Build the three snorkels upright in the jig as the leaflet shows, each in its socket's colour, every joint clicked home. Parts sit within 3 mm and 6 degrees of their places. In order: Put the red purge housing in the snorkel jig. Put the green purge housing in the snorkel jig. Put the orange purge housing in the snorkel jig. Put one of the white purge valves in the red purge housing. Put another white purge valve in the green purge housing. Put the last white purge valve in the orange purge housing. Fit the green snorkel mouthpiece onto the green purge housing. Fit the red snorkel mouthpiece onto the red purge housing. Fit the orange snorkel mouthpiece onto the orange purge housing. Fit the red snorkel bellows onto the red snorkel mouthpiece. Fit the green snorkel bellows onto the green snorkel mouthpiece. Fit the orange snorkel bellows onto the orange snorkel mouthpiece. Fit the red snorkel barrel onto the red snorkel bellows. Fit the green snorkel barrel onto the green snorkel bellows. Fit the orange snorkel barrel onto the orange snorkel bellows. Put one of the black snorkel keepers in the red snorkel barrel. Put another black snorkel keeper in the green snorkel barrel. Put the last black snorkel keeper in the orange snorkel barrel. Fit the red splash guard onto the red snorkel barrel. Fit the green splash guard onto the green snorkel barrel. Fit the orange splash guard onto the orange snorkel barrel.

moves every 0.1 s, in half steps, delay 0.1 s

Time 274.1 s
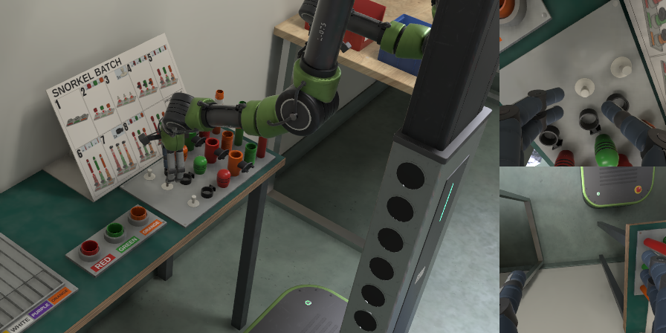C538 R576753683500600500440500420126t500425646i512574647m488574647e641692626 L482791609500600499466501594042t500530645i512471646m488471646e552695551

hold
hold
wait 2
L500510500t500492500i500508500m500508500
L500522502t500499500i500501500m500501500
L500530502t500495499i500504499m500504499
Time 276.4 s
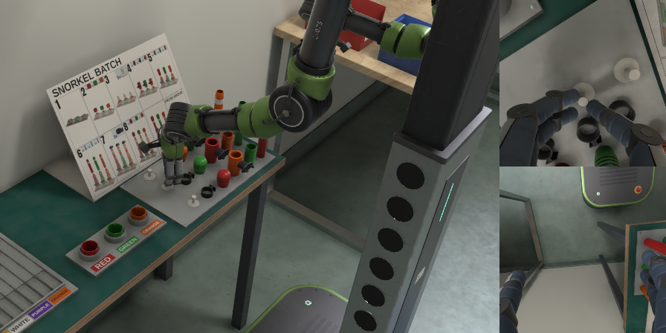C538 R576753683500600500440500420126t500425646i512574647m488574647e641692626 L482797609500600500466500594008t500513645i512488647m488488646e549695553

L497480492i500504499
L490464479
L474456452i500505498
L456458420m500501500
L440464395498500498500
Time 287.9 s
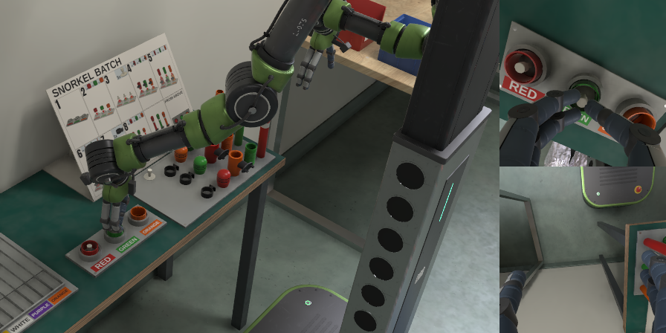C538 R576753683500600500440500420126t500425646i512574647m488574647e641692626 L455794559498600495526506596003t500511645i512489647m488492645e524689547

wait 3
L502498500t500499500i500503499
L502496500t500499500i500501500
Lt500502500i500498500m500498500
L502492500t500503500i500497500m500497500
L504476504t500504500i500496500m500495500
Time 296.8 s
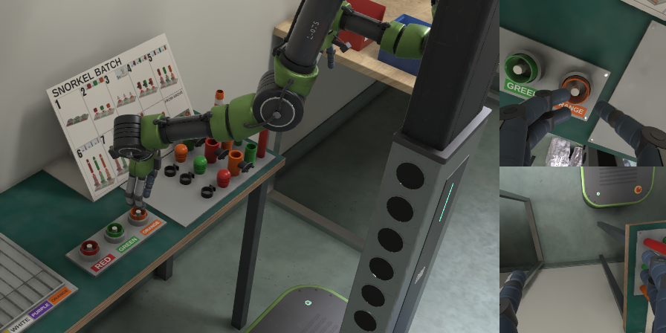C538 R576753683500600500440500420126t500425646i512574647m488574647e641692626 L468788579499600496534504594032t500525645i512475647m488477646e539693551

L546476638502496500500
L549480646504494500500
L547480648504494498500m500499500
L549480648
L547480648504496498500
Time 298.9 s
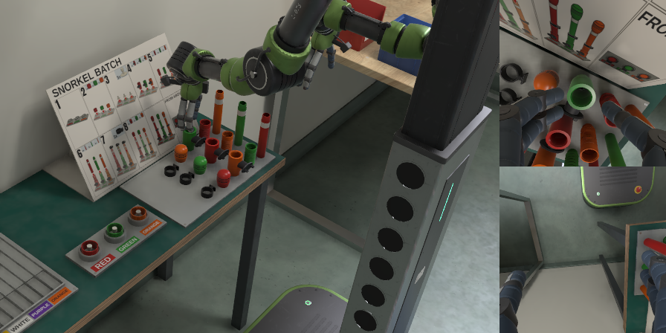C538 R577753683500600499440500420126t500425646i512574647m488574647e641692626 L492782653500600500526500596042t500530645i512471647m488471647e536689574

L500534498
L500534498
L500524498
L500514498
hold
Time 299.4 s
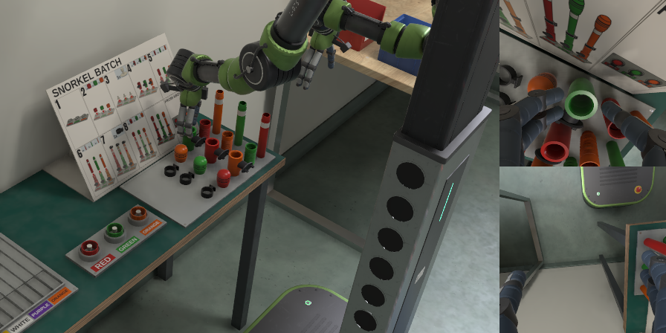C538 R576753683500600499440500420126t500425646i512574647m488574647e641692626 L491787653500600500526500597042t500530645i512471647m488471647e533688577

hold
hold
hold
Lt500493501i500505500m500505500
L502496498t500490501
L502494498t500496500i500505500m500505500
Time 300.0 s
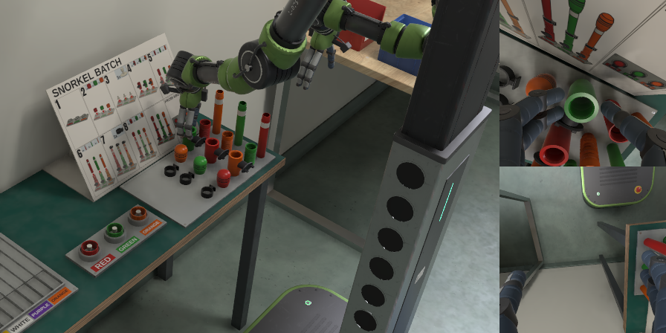C538 R577753683500600499440500420126t500425646i512574647m488574647e641692626 L491788653500600500526500597037t500527645i512473647m488473647e533687578

L502490498t500495500i500505500m500505500
L500472498t500491497i500506498m500506498
L498450496t500473489i500518494m500519494
L492426477t500461477i500530487m500531487
L483416455t500461476i500532486m500533485
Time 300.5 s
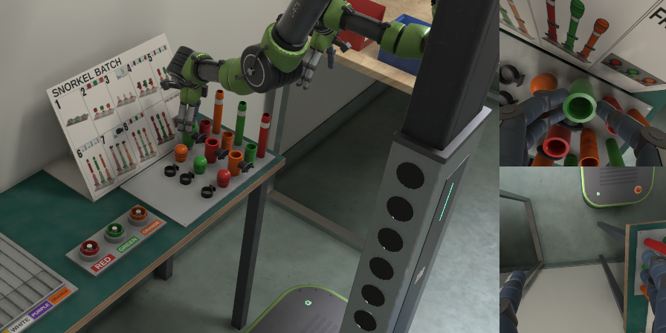C538 R576753683500600499440500420126t500425646i512574647m488574647e641692626 L491784653500600500526500597028t500521645i512476646m488476647e534688576

L472426422t500463478
L462448395498500502500i500533485m500534485
L453472376
L450488368496500502500m500534484
L448496366
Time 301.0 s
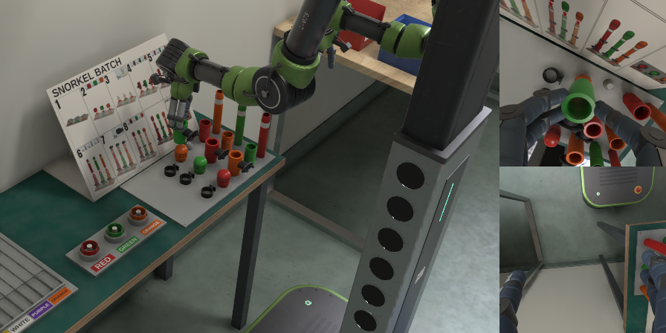C538 R577753683500600499440499420126t500425646i512574647m488574647e641692626 L485772636500600500526500597027t500519644i512476646m488475647e541692564

L448500366
L448502364496502500500
L450502364
L450502364496500502500
L448502366496500502500
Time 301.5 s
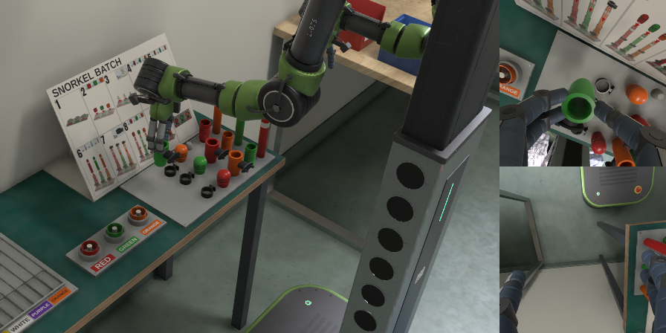C538 R576753683500600499440500420126t500425646i512574647m488574647e641692626 L475773611500600498526502597027t500519644i512476646m488475647e544694556

L448502366
L448502366496500502500
L448502366
L448502366496500502500
L450502368
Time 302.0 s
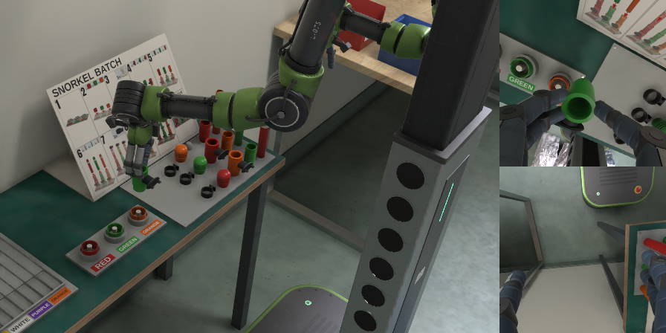C538 R576753683500600499440500420126t500425646i512574647m488574647e641692626 L465773588499600497526503596027t500519644i512476646m488475647e542694552

L452502372
L459504384496500500500
L464506401
L475516430
L485524457
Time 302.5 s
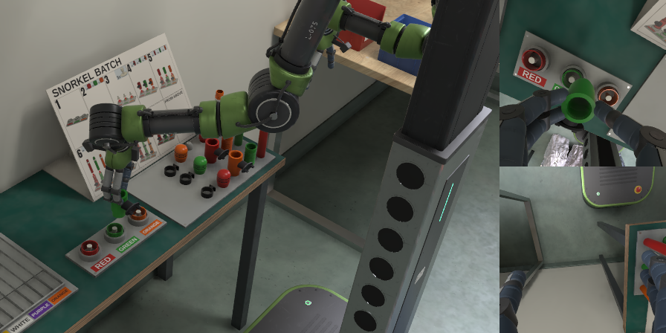C538 R576753683500600500440500420126t500425646i512574647m488574647e641692626 L456774565499600495526505596027t500519644i512476646m488475647e535693549

L496522480
Lt500464479i500534484m500535483
L500504498
hold
hold
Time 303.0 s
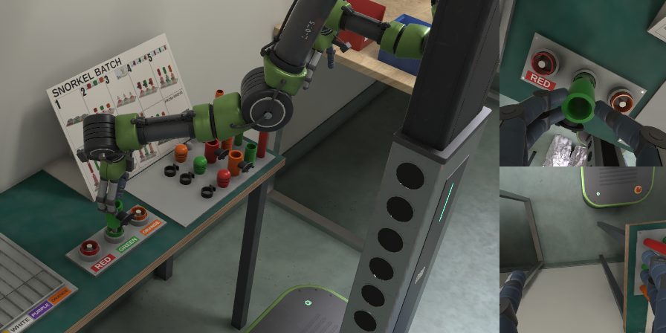C538 R576753683500600500440500420126t500425646i512574647m488574647e641692626 L454778559499600495526506596027t500519644i512476646m488475646e532692548

hold
L502504502498506498500
L504512504496510498500
L504520504496512498500
L504528504498508498500
L502530502
L502534500
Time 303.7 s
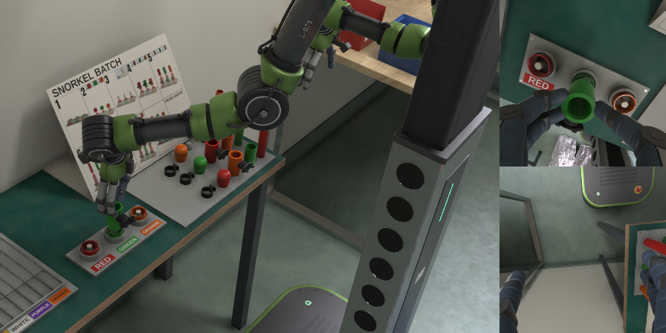C538 R576753683500600500440500420126t500425646i512574647m488574647e641692626 L454780560500600493531507595027t500519644i512476646m488475646e529691548

L502534498
L502534498t500464480
L502532500
L504532500
L504534498t500462476i500533485m500534485
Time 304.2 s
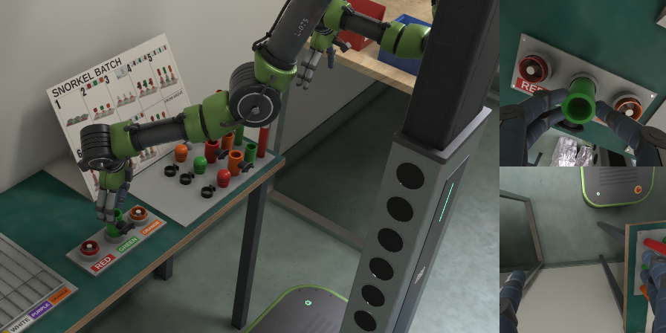C538 R577753683500600500440500420126t500425646i512574647m488574647e641692626 L454786560500600493531507595026t500519644i512476646m488476646e525690548

Lt500461475i500534485m500535485
L504528498
hold
hold
hold
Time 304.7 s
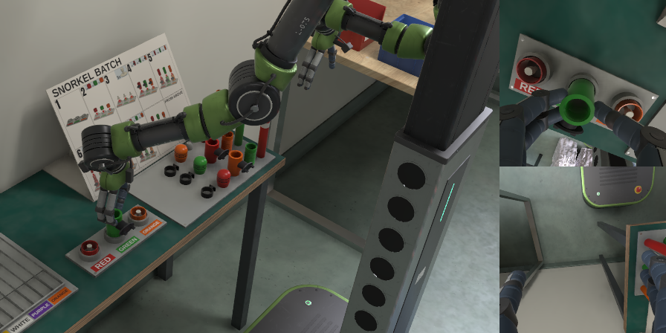C538 R577753683500600499440499420126t500425646i512574647m488574647e641692626 L454787560499600493531507595026t500518642i512475646m488474646e524689548

L504516496t500471485i500528490m500529490
L504508496t500489496i500510498m500511498
L504504496t500501500i500500501m500500501
L502502496t500502500i500498500m500498500
L504500498t500503500i500497500m500497500
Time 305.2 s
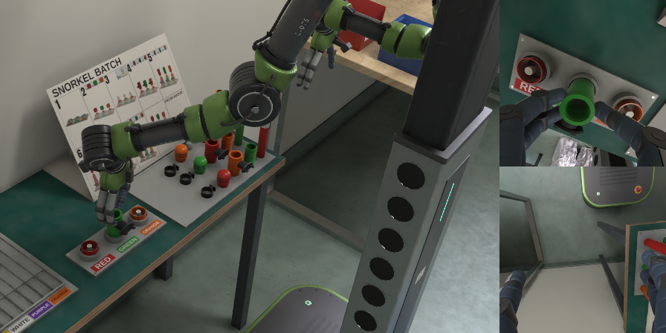C538 R577753683500600500440500420126t500425646i512574647m488574647e641692626 L454787560499600493531507595030t500520642i512474647m488472647e525690548

L502492498
L506470502500498500500
L511452511500496500500
L529448540500490500500m500501500
L549458570502484500500t500502501
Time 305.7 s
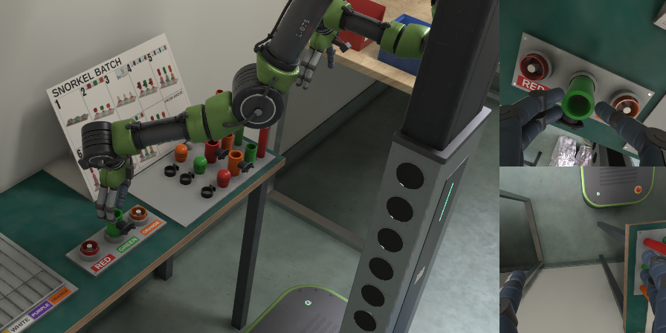C538 R576753683500600500440500420126t500425646i512574647m488574647e641692626 L455783561500600493530507595034t500522642i512471646m488470646e527691548

L567472597502478500500t500505502
L578484612504474500500t500506502
L581490619504472500500t500506502
L585494621504472500500
L583496621504472502500
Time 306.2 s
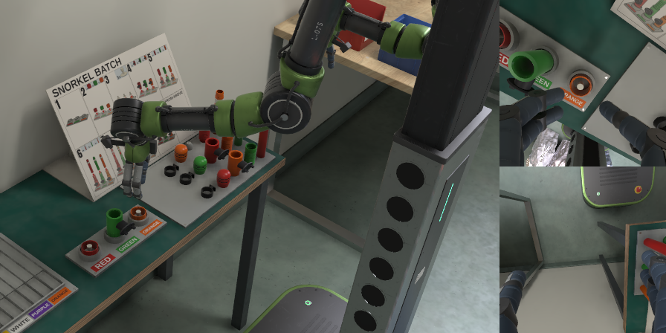C538 R576753683500600500440500420126t500425646i512574647m488574647e641692626 L467779579501600494516506599040t500528645i512471646m488471646e543694551

L583498621504472502500i500499500
L583498623506470502500t500501500
L583498623506470500500
L585498621506470500500
L583498621506472500500
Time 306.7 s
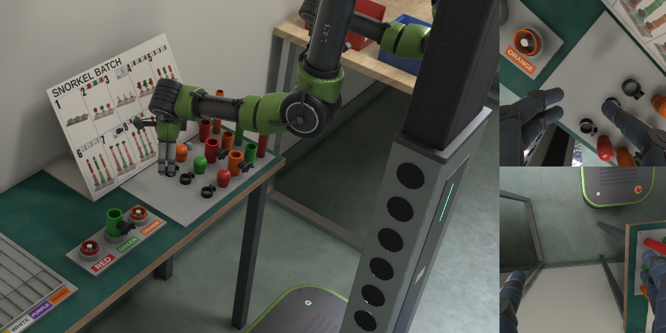C538 R576753683500600500440500420126t500425646i512574647m488574647e641692626 L481778600501600495499505600042t500530645i512471646m488471646e554695550

L585498621506472502500
L583498621504472502500
L581498619504472502500
L579498616504472500500
L572500606506476500500
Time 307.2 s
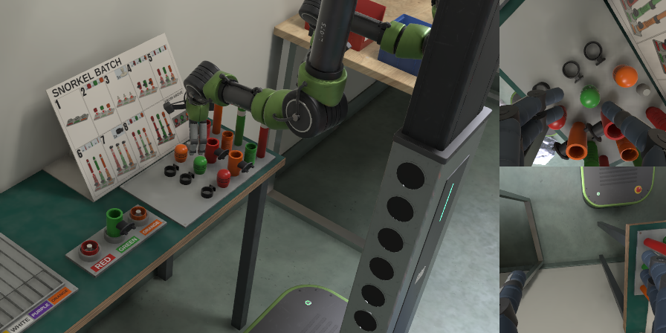C538 R576753683500600500440500420126t500425646i512574647m488574647e641692626 L497778626500600497478503598042t500530645i512470646m488471646e556695548

L563502591506478500500
L545512564504484500500
L529520540
L517520519
hold
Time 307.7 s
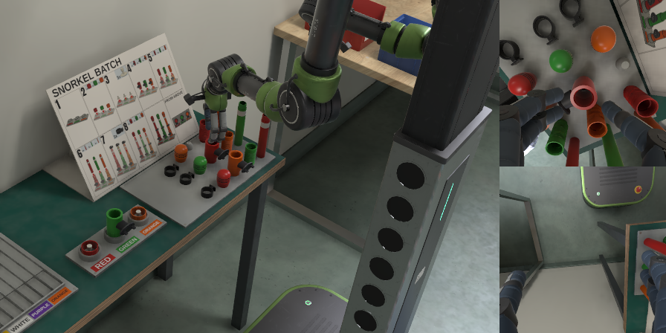C538 R576753683500600499440500420126t500425646i512574647m488574647e641692626 L507780640500600499467501594042t500530645i512470646m488471646e553695553

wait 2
L500500498
hold
L500502498
L498512498
L498526498502502502500
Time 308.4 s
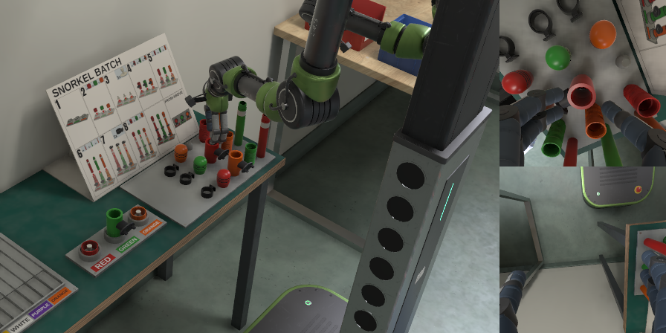C538 R576753683500600499440500420126t500425646i512574647m488574647e641692626 L508782641500600499467501594042t500530645i512470646m488471646e553695554

L498534498
L500534496
L500526496
hold
hold
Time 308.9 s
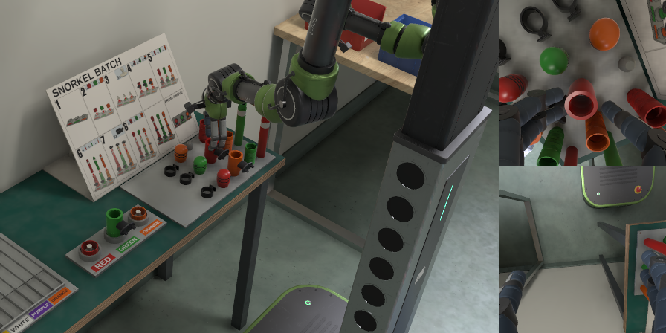C538 R576753683500600499440500420126t500425646i512574647m488574647e641692626 L507787641499600500468500595042t500530645i512470646m488471646e552695556

hold
hold
L502498500
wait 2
Lt500496500i500504500m500504500
L500496498t500493500i500507500m500507500
Lt500489497i500509498m500508498
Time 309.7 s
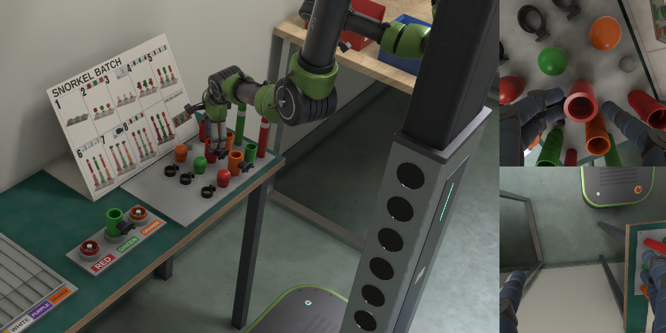C538 R576753683500600499440500420126t500425646i512574647m488574647e641692626 L507788641499600500468500595041t500530645i512471646m488472646e552695556

L500490498t500498500i500502500m500502500
L502470498t500498500i500502500m500502500
L498446496t500481493i500515495m500516495
L486424475t500465482i500528489m500529488
L468416449t500459474i500534484m500535483
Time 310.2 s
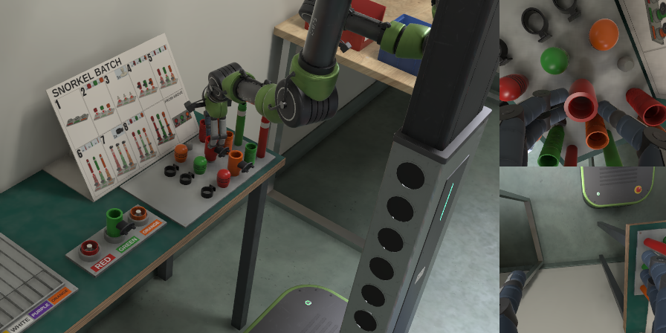C538 R576753683500600499440500420126t500425646i512574647m488574647e641692626 L507784641499600500468500595030t500523645i512477646m488476646e552695555

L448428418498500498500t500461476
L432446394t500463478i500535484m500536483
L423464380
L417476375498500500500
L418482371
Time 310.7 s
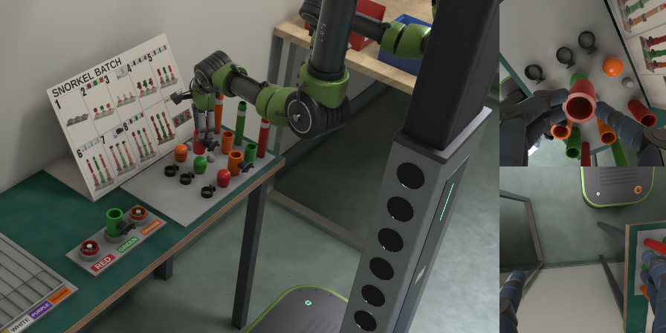C538 R577753683500600499440500420126t500425646i512574647m488574647e641692626 L497772627500600500467500595027t500520643i512477646m488476646e558695547

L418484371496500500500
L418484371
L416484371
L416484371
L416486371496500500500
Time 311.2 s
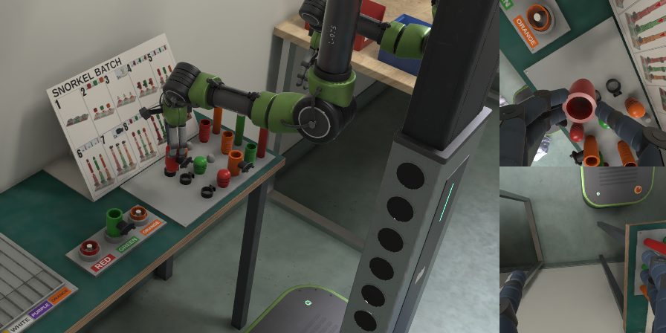C538 R576753683500600499440500420126t500425646i512574647m488574647e641692626 L481769603501600499467502595027t500520643i512477646m488476646e561695546

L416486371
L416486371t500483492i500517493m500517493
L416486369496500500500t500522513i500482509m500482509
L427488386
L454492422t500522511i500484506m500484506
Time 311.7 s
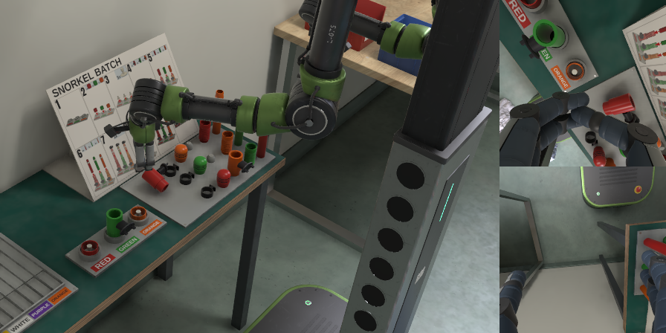C538 R576753683500600499440500420126t500425646i512574647m488574647e641692626 L465766578501600498467503595000t500498635i512497641m488497640e554695549

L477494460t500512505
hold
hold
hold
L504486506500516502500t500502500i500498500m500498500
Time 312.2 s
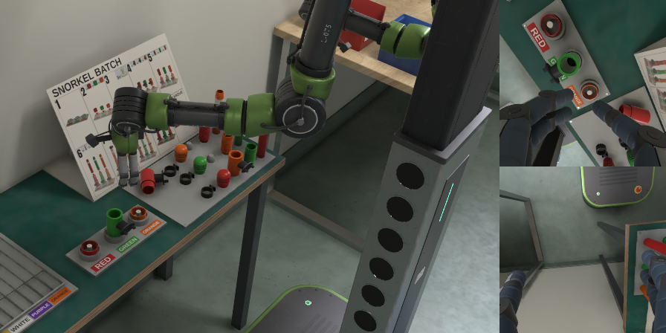C538 R576753683500600500440500420126t500425646i512574647m488574647e641692626 L459766569501600497468504595021t500520646i512481646m488481646e549695549

L503476512500534502500t500510500i500490500m500490500
L505474518502558504500t500512500i500488500m500488500
L506480525502576506500t500509500
L508490529503588508500i500495500
L510494533503594508500
